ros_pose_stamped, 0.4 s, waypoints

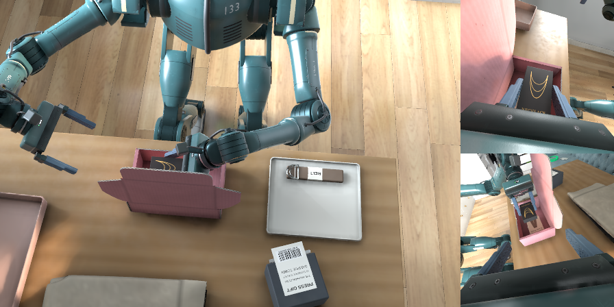R 517 -259 201, 13 81 -57, 99 -16 0, 110. L 515 -62 114, 0 -75 -66, -100 0 0, 57. Base. Camera 1060 122 1315, -44 -3 -90, -8 100 1
right_pose: {position: {x: 0.5175, y: -0.2592, z: 0.2007}, orientation: {x: -0.675, y: -0.573, z: -0.353, w: 0.301}}
right_gripper: {position: 0.1100}
left_pose: {position: {x: 0.5153, y: -0.0624, z: 0.1143}, orientation: {x: 0.645, y: -0.643, z: 0.290, w: 0.293}}
left_gripper: {position: 0.0566}
base: {forward: 0.0000, left: 0.0000, turn_left: 0.000}

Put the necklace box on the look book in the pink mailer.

right_pose: {position: {x: 0.5174, y: -0.2590, z: 0.2008}, orientation: {x: -0.676, y: -0.572, z: -0.353, w: 0.301}}
left_pose: {position: {x: 0.5172, y: -0.0632, z: 0.1062}, orientation: {x: 0.645, y: -0.643, z: 0.291, w: 0.292}}
left_gripper: {position: 0.0519}
base: {forward: 0.0003, left: -0.0006, turn_left: 0.000}
